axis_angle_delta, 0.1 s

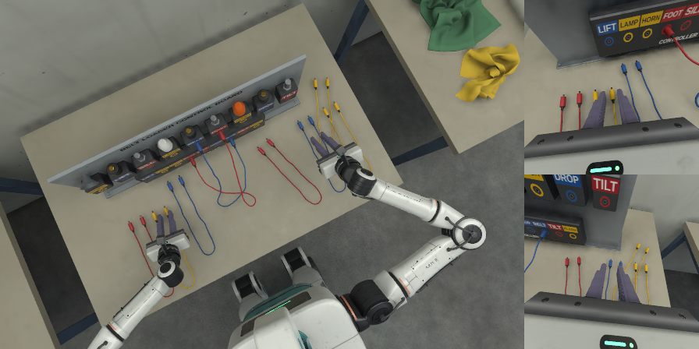R 528 -369 154, 71 0 -71, -1 -100 0, 25. L 545 216 40, 70 -6 -71, -8 -100 0, 26. Base. Camera 389 -86 1284, 10 -6 -99, -46 -89 0

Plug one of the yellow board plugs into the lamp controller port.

right position: 0.0 0.0 0.0
left position: 0.8 -0.1 -1.4; rotation: -0.46 -0.79 -0.40 0.1
